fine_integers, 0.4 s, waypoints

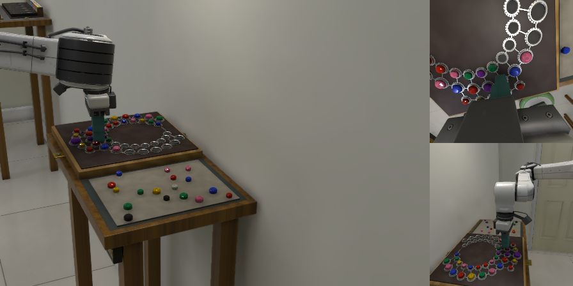R 730 -7 48, 0 0 -100, -37 -93 0, 0. Base. Camera 108 -1163 600, 61 69 -40, 76 -65 4
72960,-682,4799,-30862,5855,46,0,0,0,0

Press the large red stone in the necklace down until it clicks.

72966,-682,3846,-30858,5858,74,48,-6,-8,1
